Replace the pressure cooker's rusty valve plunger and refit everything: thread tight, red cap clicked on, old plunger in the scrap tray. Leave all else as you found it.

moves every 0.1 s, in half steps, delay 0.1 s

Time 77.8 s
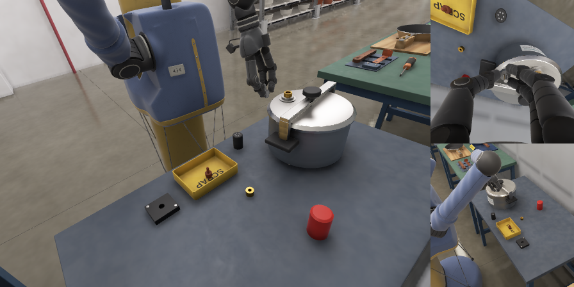C537 R529580422522596483554503584009t500486675i515516677m485520677e416463396

R575460557507486503500e561490531
R564464547504490502500t500518491m500485494
R545474535500494500500
R528484523
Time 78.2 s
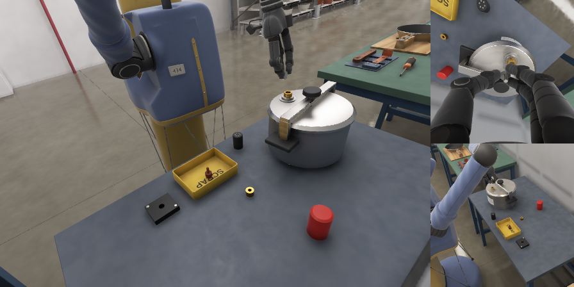C537 R547571435520598490544500590009t500486675i515516677m485520677e430459403

R512492512
R503496505
hold
hold
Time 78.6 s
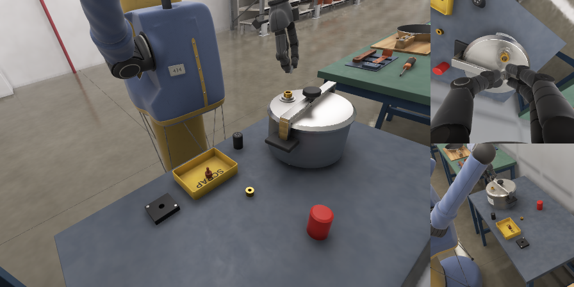C537 R550569438520597490543501590009t500486675i515516677m485520677e433459405

R502508503503498505500
R504518502506498510500
R508530498511500521500
R508534498513500529500
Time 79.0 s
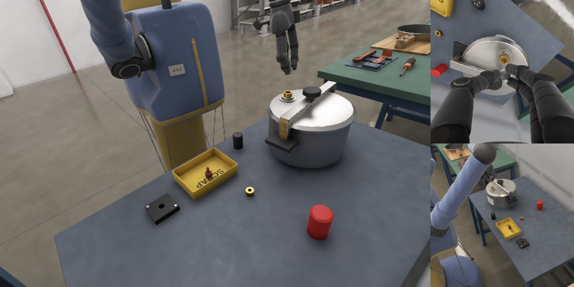C537 R550571438517598492542500591009t500486675i515516677m485520677e436460404

R508544502511500526500e562522506
R504546502506500513500e543522497
R499540503e523520488
R497530502500500500500
